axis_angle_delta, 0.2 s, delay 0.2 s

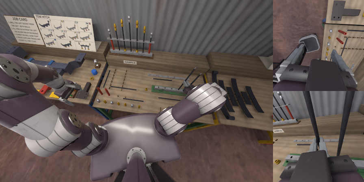R 390 -546 198, 97 -13 -22, -13 -99 0, 11. L 332 318 362, 0 0 -100, 89 -46 0, 94. Base. Camera 6 -15 901, 48 -9 -87, -19 -98 0

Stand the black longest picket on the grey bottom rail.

right position: 0.0 0.0 -1.0; rotation: 0.58 0.81 0.07 0.2; gripper: 0.0
left position: 0.0 0.0 0.0; rotation: -1.00 0.08 -0.02 0.1
